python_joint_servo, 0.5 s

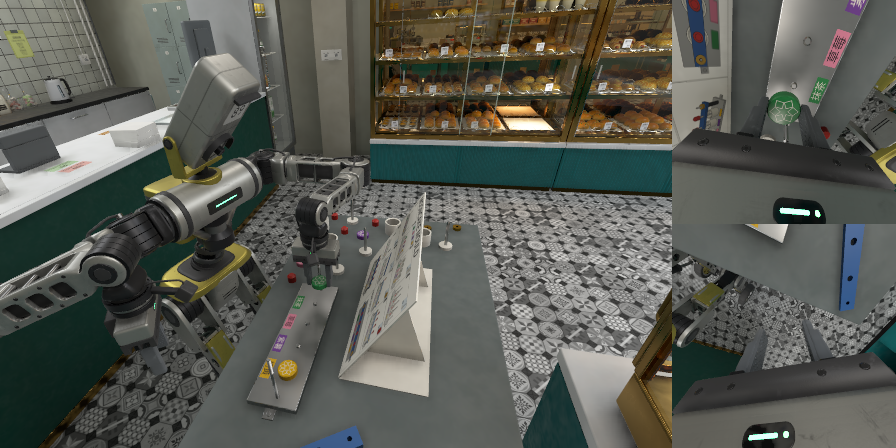R joints 116 88 -91 125 -74 110 -11, 295 -360 1043, 0 0 -100, 78 -62 0, 49. L joints 88 21 -85 108 -90 94 14, 371 25 943, 0 0 -100, -95 -30 0, 43. Torso joints 383. Base. Camera 783 -521 1529, -46 72 -52, 86 51 -6
right.servo_j([2.028, 1.540, -1.589, 2.190, -1.292, 1.915, -0.200])
right.gripper.move(0.049)
left.servo_j([1.544, 0.365, -1.492, 1.882, -1.576, 1.648, 0.253])
left.gripper.move(0.043)
torso.move(0.383)
base.move(0.000, 0.000, 0.000)

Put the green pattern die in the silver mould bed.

left.servo_j([1.468, 0.318, -1.561, 1.887, -1.673, 1.580, 0.291])
left.gripper.move(0.029)
